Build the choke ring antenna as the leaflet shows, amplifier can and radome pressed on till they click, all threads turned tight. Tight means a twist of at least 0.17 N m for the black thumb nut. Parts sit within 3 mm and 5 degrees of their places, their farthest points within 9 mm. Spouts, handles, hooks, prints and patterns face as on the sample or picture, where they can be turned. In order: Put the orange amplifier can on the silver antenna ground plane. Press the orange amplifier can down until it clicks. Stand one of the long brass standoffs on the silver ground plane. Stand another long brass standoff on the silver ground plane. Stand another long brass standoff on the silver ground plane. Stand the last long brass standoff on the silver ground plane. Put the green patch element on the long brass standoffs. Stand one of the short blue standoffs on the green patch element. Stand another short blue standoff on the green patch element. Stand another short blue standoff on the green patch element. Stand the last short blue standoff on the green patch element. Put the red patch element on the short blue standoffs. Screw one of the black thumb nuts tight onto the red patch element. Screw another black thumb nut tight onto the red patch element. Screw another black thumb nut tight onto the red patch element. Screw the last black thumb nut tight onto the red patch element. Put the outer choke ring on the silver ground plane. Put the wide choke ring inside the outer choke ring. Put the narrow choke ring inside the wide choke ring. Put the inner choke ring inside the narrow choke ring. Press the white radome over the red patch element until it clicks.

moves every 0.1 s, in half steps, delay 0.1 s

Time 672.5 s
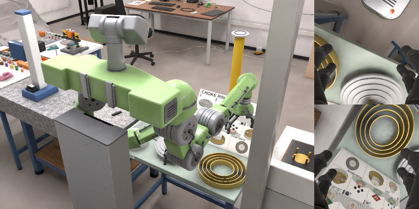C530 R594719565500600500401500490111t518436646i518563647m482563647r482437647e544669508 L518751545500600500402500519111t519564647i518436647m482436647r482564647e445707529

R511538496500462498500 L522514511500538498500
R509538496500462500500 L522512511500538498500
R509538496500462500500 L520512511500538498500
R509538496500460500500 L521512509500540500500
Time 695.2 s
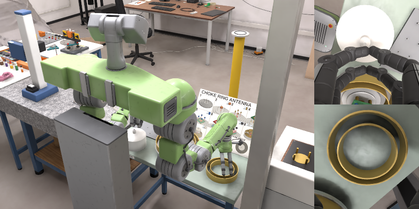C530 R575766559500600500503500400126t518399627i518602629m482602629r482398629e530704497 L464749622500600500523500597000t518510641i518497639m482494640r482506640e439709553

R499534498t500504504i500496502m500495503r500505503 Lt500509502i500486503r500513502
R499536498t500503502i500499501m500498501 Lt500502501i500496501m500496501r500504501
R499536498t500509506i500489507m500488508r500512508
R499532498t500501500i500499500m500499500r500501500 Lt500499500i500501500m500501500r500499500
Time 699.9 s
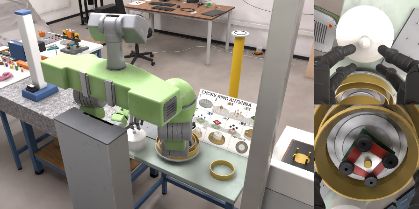C530 R520753606500600500503500400126t519415640i518587638m482586639r482414639e513691528 L464749622500600500523500597035t519525646i518475647m482475647r482525647e439709553

hold
R503498495
hold
hold
hold
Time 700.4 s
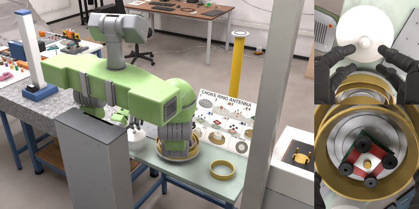C530 R520754605500600500503500400126t518415640i518587638m482586639r482415639e513692528 L464749622500600500523500597035t519525646i518475647m482475647r482525647e439709553

R499512496
R499530494
R501538494
R501534496
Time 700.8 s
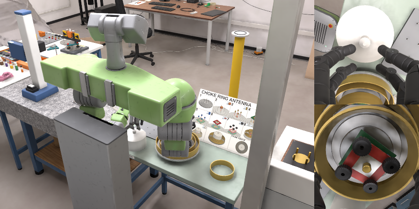C530 R520758605500600500503500400126t518415640i518587638m482587639r482415639e513693528 L464749622500600500523500597035t519525646i518475647m482475647r482525647e439709553

R500526498
R501520496
R501510496
hold
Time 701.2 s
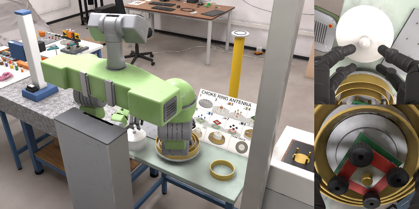C530 R520763605500600500503500400126t518415640i518587638m482587639r482415639e513694528 L464749622500600500523500597035t519525646i518475647m482475647r482525647e439709553

hold
Rt500512506i500485507m500485507r500513506
Rt500504502i500495503m500495503r500504502 L500498498
Rt500500499i500501500m500501500r500499500
Rt500499499i500501499m500501499r500499499
Rt500498498i500501498m500501498r500498498
Rt500498498i500502498m500502498r500498498
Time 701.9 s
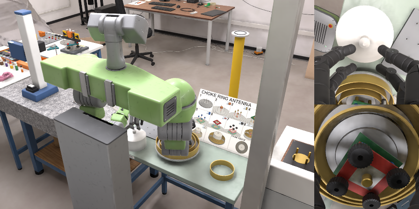C530 R520763605500600500503500400126t519413638i518589637m482589638r482413638e513694528 L464749623500600500523500597035t519525646i518475647m482475647r482525647e439709553

Rt500497498i500503498m500502498r500498498
Rt500498499i500503498
R501496496i500503498m500502499r500498499
R501482496r500497498
R503466497i500504497m500503498
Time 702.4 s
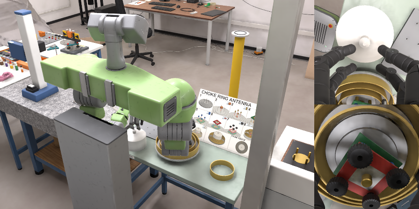C530 R520763605500600500503500400126t519411637i518589636m482589636r482412637e513694528 L464749622500600500523500597035t519525646i518475647m482475647r482525647e439709553

R518464492t500499499i500501500m500501499r500498499
R539472484i500499501
R568482475m500499500e530494486
R590490468t500499500
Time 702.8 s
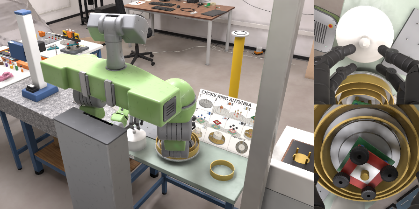C530 R524757604500600500503500400126t519410636i518592635m482592635r482409635e515694527 L463749623500600500523500597035t519525646i518475647m482475647r482525647e439709553

R604494459
R604500450
R600502443500500500500
R592504433
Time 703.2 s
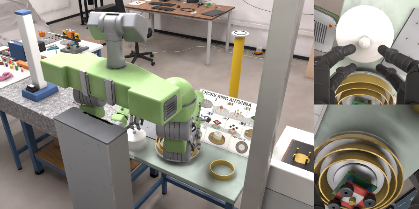C530 R544756596500600500503500400126t519409636i518591635m482591635r482409635e523694521 L464749623500600500523500597034t519525646i518475647m482475647r482525647e439709553

R584506423
R577510415
R570514410
R563516406
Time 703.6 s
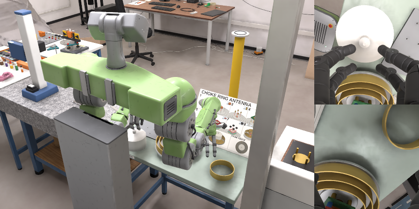C530 R561758582500600501503501400126t519409636i518591635m482591635r482409635e529699511 L464749622500600500523500597034t519525646i518475647m482475647r482525647e439709553

R552522409
R544526418
R528526441
R516522465
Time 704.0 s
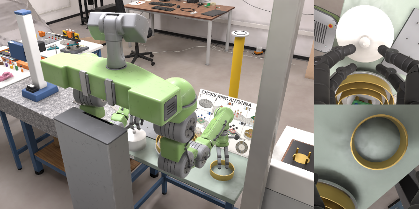C530 R572762566500600501503501400126t519409636i518591635m482591635r482409635e530704499 L464749622500600500523500597034t519525646i518475647m482475647r482525647e439709553

R506516483
hold
hold
hold
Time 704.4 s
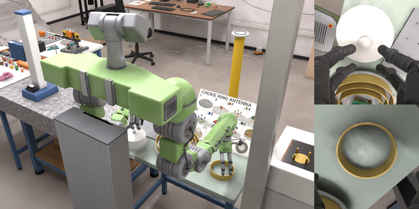C530 R575766559500600500503500400126t519409636i518591635m482591635r482409635e530705496 L464749622500600500523500597034t519525646i518475647m482475647r482525647e439709553

hold
hold
R498498500
hold
hold
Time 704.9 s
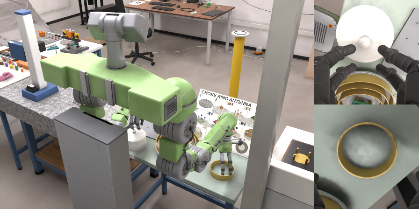C530 R575766559500600500503500400126t519409636i518591635m482591635r482409635e530705496 L464749622500600500523500597034t519525646i518475647m482475647r482525647e439709553

hold
R499508498t500507505i500494504m500496504r500505504
R500516498t500513509i500488508m500490508r500511508
R500520498i500488508m500489507r500512508
R500520498t500505503i500496503m500494504r500506504
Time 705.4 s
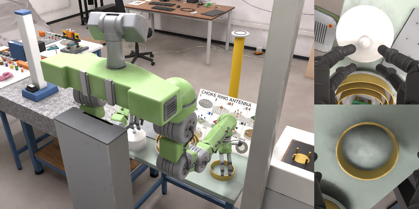C530 R575768560500600500503500400126t519418642i518584640m482586640r482415640e530706497 L464749622500600500523500597034t519525646i518475647m482475647r482525647e439709553

R499522498t500502501i500496503m500495503r500505503
R499520498t500500499i500497501r500504501
R499520498t500506501i500489504m500489504r500511504
R500516498t500499499i500498501m500499501r500501501
